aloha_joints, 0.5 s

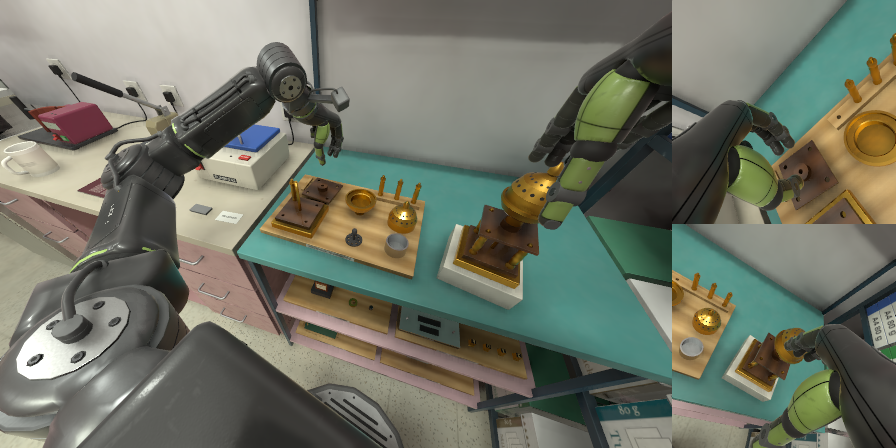R joints 138 28 -84 110 -77 97 -97, 359 -48 1196, 0 0 -100, 100 0 0, 96, tips 15 -12 123, 21 106 124, 4 106 125, -13 107 122, -28 104 102. L joints 82 61 -57 103 69 -86 34, 527 316 1037, 1 1 -100, -100 3 -1, 30, tips 15 -24 124, 24 -69 125, 7 -69 125, -10 -40 66, -21 -39 59. Torso joints 356. Camera 92 42 1325, 60 35 -72, 50 -87 0
[1.432, 1.067, -0.990, 1.798, 1.200, -1.502, 0.598, 0.31, 0.015, -0.024, 0.124, 0.024, -0.069, 0.125, 0.007, -0.069, 0.125, -0.010, -0.040, 0.066, -0.021, -0.039, 0.059, 2.403, 0.488, -1.471, 1.923, -1.349, 1.690, -1.686, 1.00, 0.015, -0.012, 0.123, 0.021, 0.106, 0.124, 0.004, 0.106, 0.125, -0.013, 0.107, 0.122, -0.028, 0.104, 0.102, 0.356]

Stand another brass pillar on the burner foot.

[1.501, 0.697, -1.079, 1.544, 0.982, -1.584, 0.797, 0.31, 0.015, -0.023, 0.124, 0.023, -0.070, 0.125, 0.007, -0.069, 0.125, -0.010, -0.040, 0.065, -0.021, -0.039, 0.059, 2.405, 0.487, -1.470, 1.923, -1.348, 1.690, -1.683, 1.00, 0.015, -0.012, 0.123, 0.021, 0.106, 0.124, 0.004, 0.106, 0.125, -0.013, 0.107, 0.122, -0.028, 0.104, 0.102, 0.356]
